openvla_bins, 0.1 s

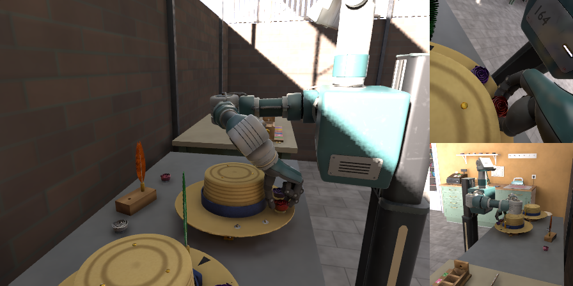R 170 154 697, 1 96 29, 95 -10 30, 32, tips 14 23 124, 25 69 125, 6 71 125, -10 43 56, -22 42 51. Base. Camera 433, 0 -96 -28

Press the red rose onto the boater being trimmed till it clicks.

128 129 129 128 128 128 62 126 109 134 130 138 131 128 138 132 128 128 128 128 128 128 128 128 128
